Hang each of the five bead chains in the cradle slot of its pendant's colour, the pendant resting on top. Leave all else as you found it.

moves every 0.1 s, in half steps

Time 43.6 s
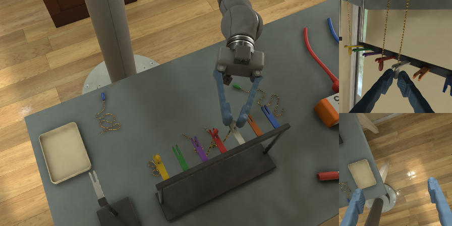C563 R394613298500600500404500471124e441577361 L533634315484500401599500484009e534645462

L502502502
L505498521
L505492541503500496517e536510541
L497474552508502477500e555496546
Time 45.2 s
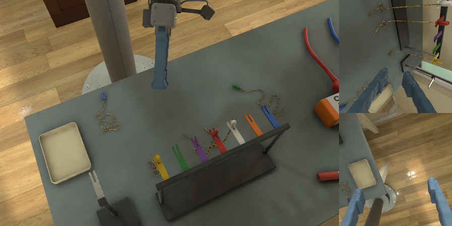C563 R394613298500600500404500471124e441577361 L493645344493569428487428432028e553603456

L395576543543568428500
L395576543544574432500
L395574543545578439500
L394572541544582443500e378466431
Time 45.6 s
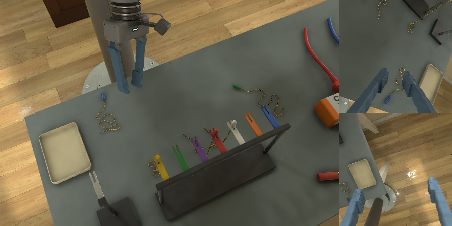C563 R394614298500600500404500471124e441577361 L474659351499588452432464436028e536589442

L391572542545586451500e371484438
L398568540544582459500e369498445
L417554533538570470500
L441538524528552480500
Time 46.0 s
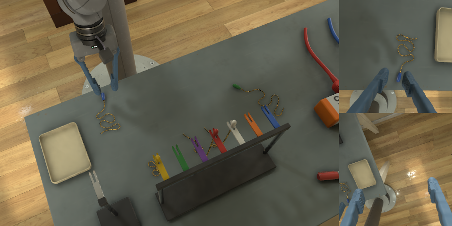C563 R394614298500600500404500472124e441577361 L457670357504597475404496471028e514588432

L467522515516530491500
hold
hold
hold
L500514498498498500492
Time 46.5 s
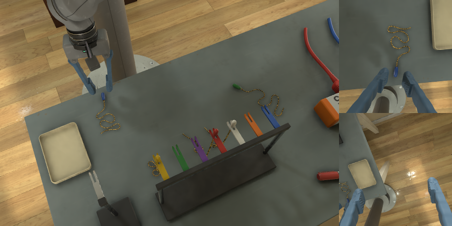C563 R394614298500600500404500471124e441577361 L454672359504598480402500480028e508588430

L501528496496496499500
L501536496e500532500
L500534498e502536500
L500530500e502534500
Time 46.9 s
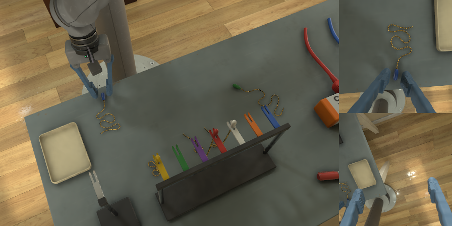C563 R394614298500600500404500471124e441577361 L454677358505598478402500478020e508593430

L502526500500500500496e502528502
L514518502502500500500
L526510504504500501500
L535502506508500501500
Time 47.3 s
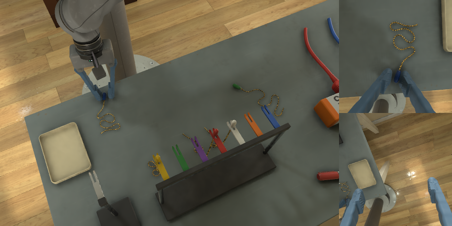C563 R394614298500600500404500471124e441577361 L456681359505598479402500478016e509596431

L537500508510500502500
L537500508514500502500
L537502510516500503500
L535502508517500505500
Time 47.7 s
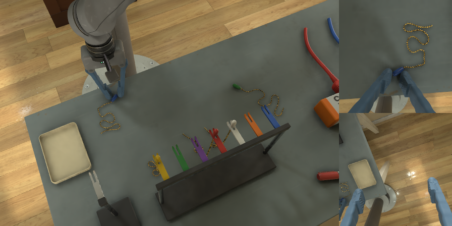C563 R394614298500600500404500471124e441577361 L463681360503599487402500478016e512596432

L535502508520498503500
L533500508518500503500
L529500509516500503500
L519500505510500502500
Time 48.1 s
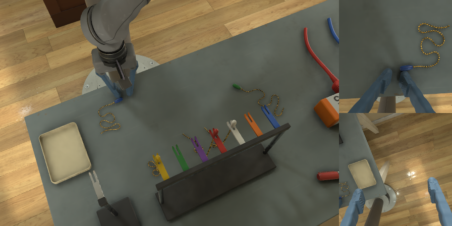C563 R394614298500600500404500471124e441577361 L469681362501600498402500478016e512597432

L510500502506500501500
hold
hold
hold
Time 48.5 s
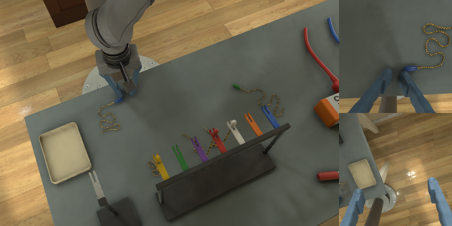C563 R394614298500600500404500471124e441577361 L470681362500600500402500478016e512597431

L498486502500500500504
L496472501500504500500
L490472496497532504500
L488482490495562507500
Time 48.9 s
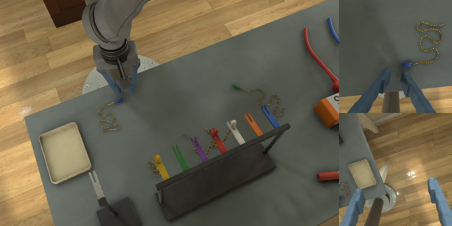C563 R394614298500600500404500471124e441577361 L469678362499600499401499488020e512594431

L483494483492586509500
L483498479490596509500
L480500476488598508500
L482500477486598508500
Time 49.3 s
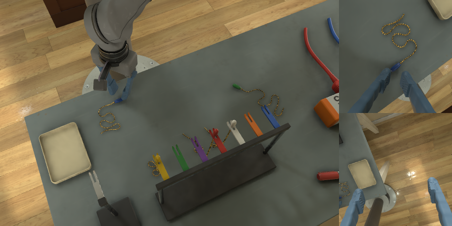C563 R394614298500600500404500471124e441577361 L466677358493600496411495545020e512594431

L480498476485598508500
L481500479485596506500
L483508483487578506500
L488516488489556504500
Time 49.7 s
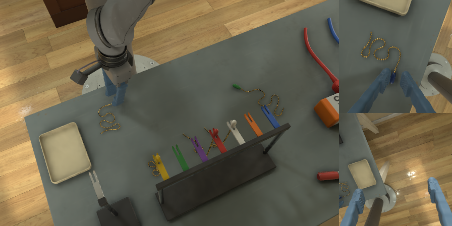C563 R394614298500600500404500471124e441577361 L463678355486599493447498585020e510596431

L493524493493532503500
L499526496
L500522498
L500510500498500500489
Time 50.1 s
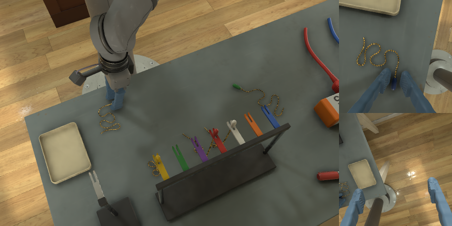C563 R394613298500600500404500471124e441577361 L462681354485599493456500590020e509599431

hold
hold
L502504500
hold
L511502506
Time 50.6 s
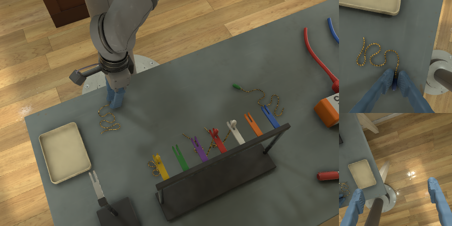C563 R394614298500600500404500471124e441577361 L462682354485599492456500590009e510599431

L522502514
L533502520
L535502520
L535502520
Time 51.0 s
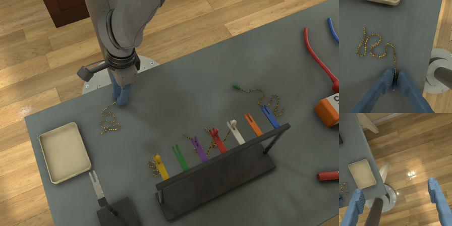C563 R394614298500600500404500471124e441577361 L467682357485598492456501590009e516598433

L529502519502500500514
L520502514
hold
hold
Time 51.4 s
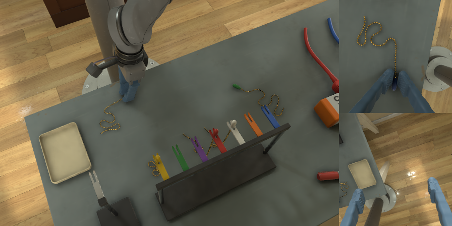C563 R394613298500600500404500471124e441577361 L470681359484599493456500590013e521597434

hold
hold
L505504497500500498500
L512504500504500490500
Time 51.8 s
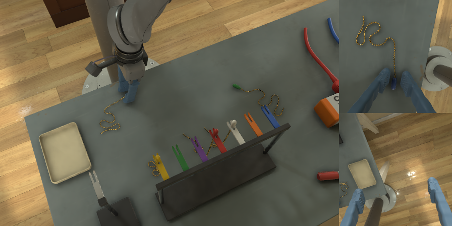C563 R394613298500600500404500471124e441577361 L470681360485599493456500590022e521597434

L520504503507500483500
L525504508510500477500
L525502510512498476500
R500500500 L517502507509498481500
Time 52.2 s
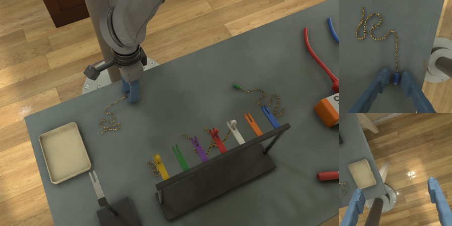C563 R394614298500600500404500471124e441577361 L474681361496600498456500590023e515594432

L510500504
hold
hold
hold
R500500500
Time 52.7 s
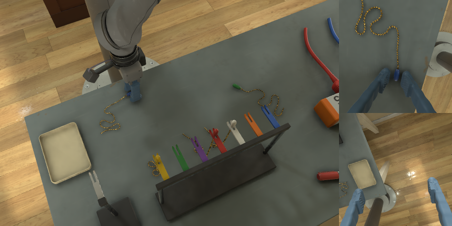C563 R394614298500600500404500471124e441577361 L475682361500600500455500589023e513593432

hold
L500502498
L500506498500496500500
L500506498
L500506498
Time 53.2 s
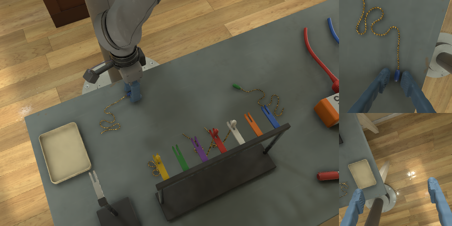C563 R394613298500600500404500471124e441577361 L475682361500600500454500589023e513593432

L500506498500498500490
L500506498500498500490
L500506498500500500490
L500506498500500500500
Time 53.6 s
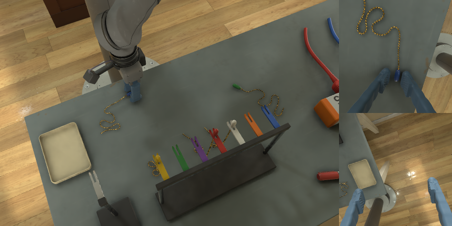C563 R394613298500600500404500471124e441577361 L475682361500600500454500589018e512594431

hold
L500504500500500500496
hold
hold
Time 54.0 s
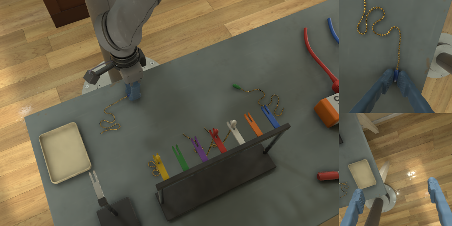C563 R394614298500600500404500471124e441577361 L475682361500600500454500589009e512594431

hold
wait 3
L500482500
L504454499498502500500
L518414491486520502500e554448517
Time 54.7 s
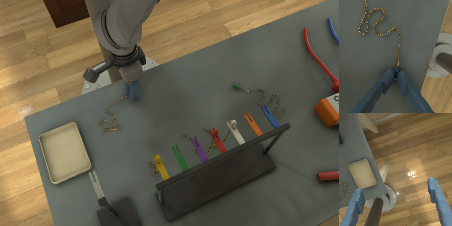C563 R394614298500600500404500471124e441577361 L475679361500600500454500589007e513592432

L535386484471542503500
L548370478459556501500
L537404484468544499500
hold
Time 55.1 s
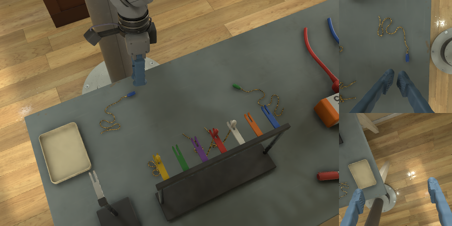C563 R394613298500600500404500471124e441577361 L482659358498598480479519596007e529579439

L502490498
hold
L500500500500500500517
R500500500 L498508502502496500500
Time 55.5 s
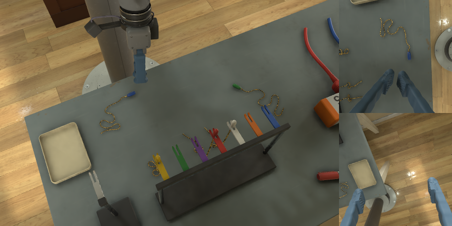C563 R394614298500600500404500471124e441577361 L482657357497598479482521596007e530578439

L493518505506492501500
L489526506508488501500
L486530508510488502500
L488530508510486500500
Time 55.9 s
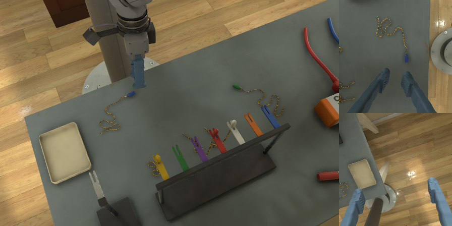C563 R394614298500600500404500471124e441577361 L481662358498599483475516596024e528581438

L488530508510486500500
L487530506508486499500
L489530506508486501500
L489530506510486502500
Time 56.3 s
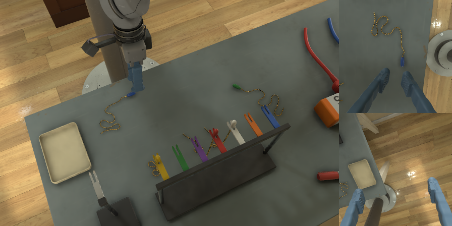C563 R394614298500600500404500471124e441577361 L478667360499599489467510594024e524584436

L488530508510486500500
L486530508510486500500
L486530508508488499500
L489530506508486499500
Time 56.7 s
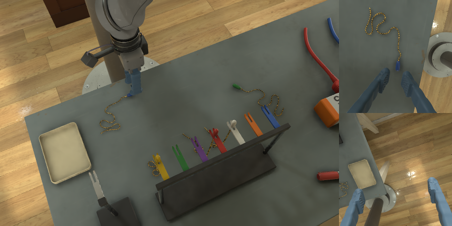C563 R394614298500600500404500471124e441577361 L476673361499600495459505591024e519587434

L489530506508486499500
L489532506508488499500
L491534505506490499500
L493536505504494499500
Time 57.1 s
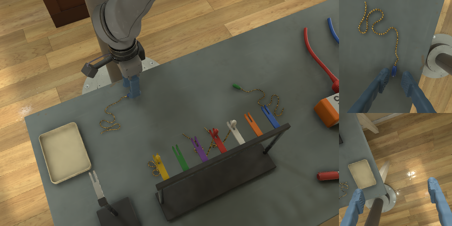C563 R394614298500600500404500471124e441577361 L474679362500600500453500588024e515591432

L498534502
L500524500
hold
hold
L500508500500500500490
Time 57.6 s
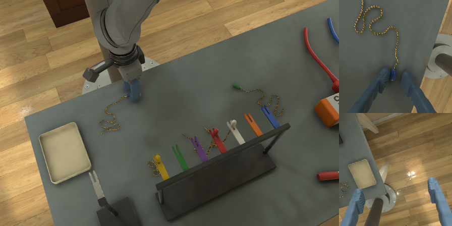C563 R394613298500600500404500471124e441577361 L474682362500600500452500588024e514594432

L500508500500500500490
L500508500500500500490
L500508500500500500487
hold
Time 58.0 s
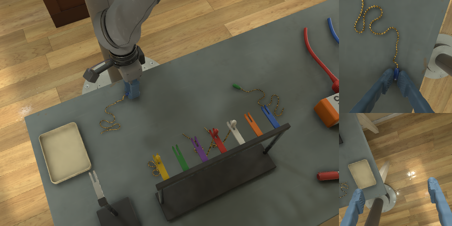C563 R394614298500600500404500471124e441577361 L474682362500600500452500588009e514594432

L498504500500500500497
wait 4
L500502502500500500512
L500500500
hold
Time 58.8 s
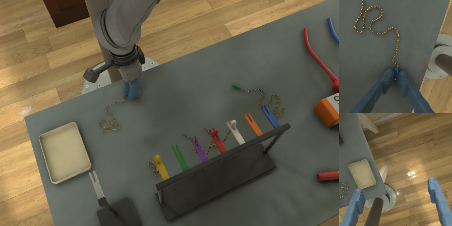C563 R394614298500600500404500471124e441577361 L474682362500600500452500588008e514594432

hold
L500502498
L498506500500502500489
hold
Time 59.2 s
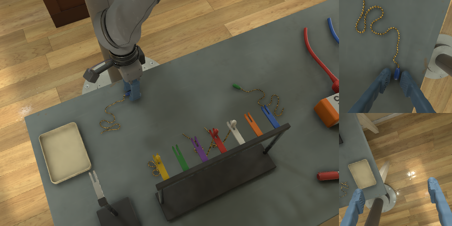C563 R394613298500600500404500471124e441577361 L474682362500600500452500588020e514594432

hold
L500506500
hold
L500506498
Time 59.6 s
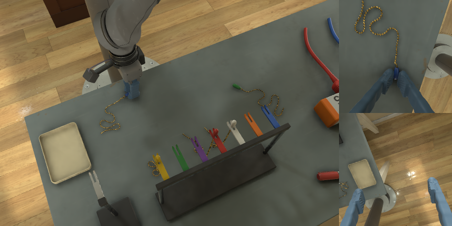C563 R394613298500600500404500471124e441577361 L474682362500600500452500588009e514594432

hold
hold
hold
L502482498
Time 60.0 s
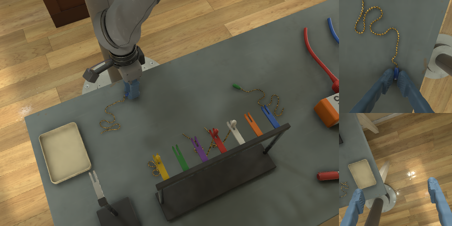C563 R394613298500600500404500471124e441577361 L474682362500600500452500588009e513594432

L505456497498502500500
L520416489486520502500
L535386484471542501500
L550368478459556501500
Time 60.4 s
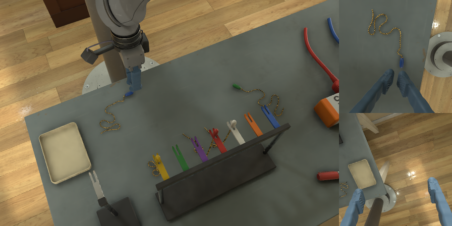C563 R394614298500600500404500471124e441577361 L478667360499599489466510594008e520585434

L537402484470544499500
L520450491
hold
hold
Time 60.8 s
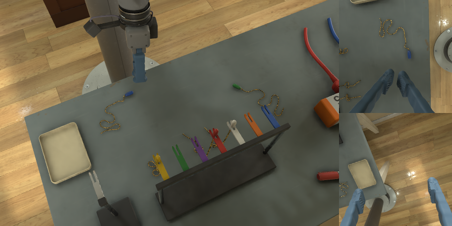C563 R394614298500600500404500472124e441577361 L482657358497598479481520596008e530578440

L500500500
R500500500 L498504500500498500521
L496512501504494501500
L491522503506490501500
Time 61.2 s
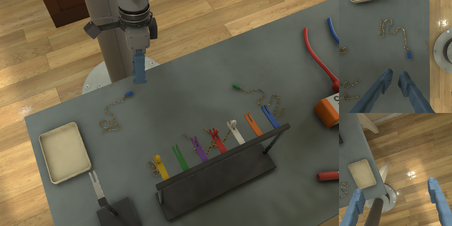C563 R394613298500600500404500471124e441577361 L482658358498598480478519596023e529578439

L489528502508488501500
L487530504510486502500
L489530502510486500500
L488530502510486500500
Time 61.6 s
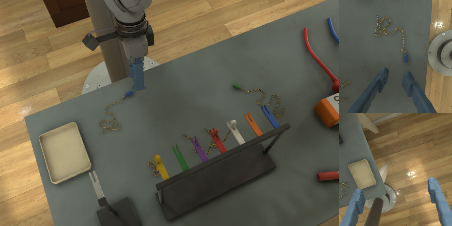C563 R394614298500600500404500471124e441577361 L479664359498599486470513595029e525581437

L489530502508486499500
L489530502508486501500
L489530502508486501500
L488530502508486499500
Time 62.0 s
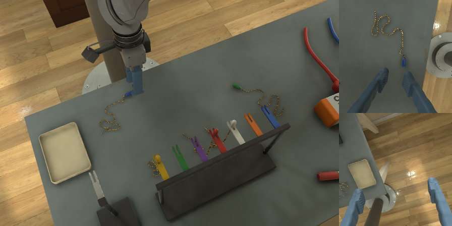C563 R394614298500600500404500471124e441577361 L478669359499600491462508592029e521585435

L487530504508486499500
L489530504510486500500
L489530502510486500500
L490532500508486499500
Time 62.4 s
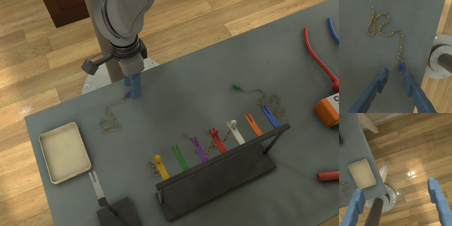C563 R394614298500600500404500471124e441577361 L475675359499600497454502589029e516589432

L489534502506488499500
L494536501504492499500
L496536501
L500528500
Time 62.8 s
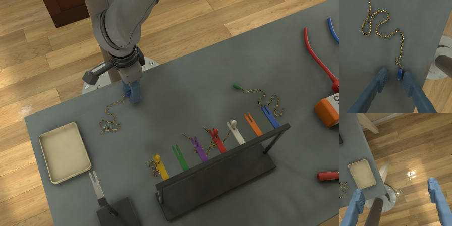C563 R394614298500600500404500471124e441577361 L474681360500600500450500587029e512593431

L500518500
L500508500
L500508500500500500490
L500508500500500500490
L500508500500500500490
hold
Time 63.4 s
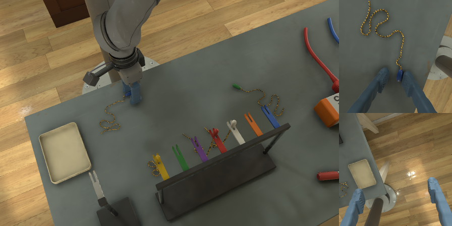C563 R394613298500600500404500471124e441577361 L474682360500600500450500587020e511594431

L500506500500500500489
hold
L500504500
hold
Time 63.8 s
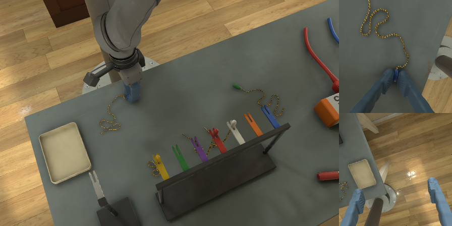C563 R394613298500600500404500471124e441577361 L474682360500600500450500586009e511594431

hold
hold
L500482500
L504454499498502500500
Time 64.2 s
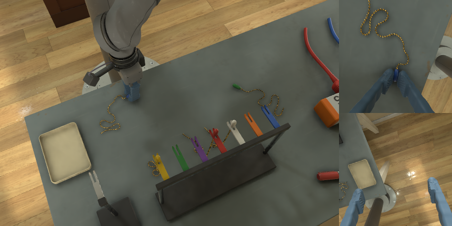C563 R394614298500600500404500471124e441577361 L474681360500600500450500587009e511594431

L518414491486520502500
L535384484471542503500
L553366476459560501500
L559356476452566496500
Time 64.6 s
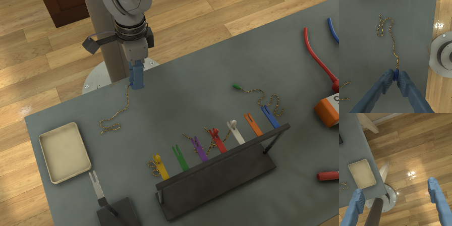C563 R394614298500600500404500471124e441577361 L481660357498598482474517595009e524581436

L561354474449568491500
L564354472447568487500
L574362468446568481500
L585370466445566475500e592472582
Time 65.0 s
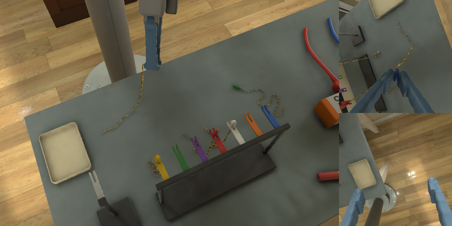C563 R394614298500600500404500471124e441577361 L493635352493588452517548586009e542568450

L600382462443564468500e589488584
L612392460441562464500
L623408456440556459500
L632420453440552457500
